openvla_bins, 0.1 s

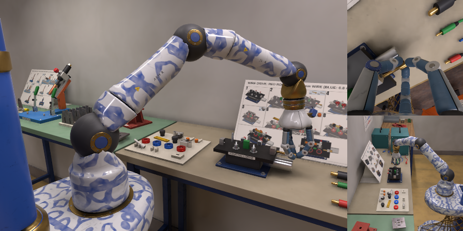R 385 122 759, 13 97 20, -4 20 -98, 9, tips 0 -14 145, 7 4 144, -12 8 145. Base. Camera 389, -2 -97 -26

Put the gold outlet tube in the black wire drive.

127 128 128 128 128 128 0 128 128 128 128 128 128 128 128 128 128 128 128
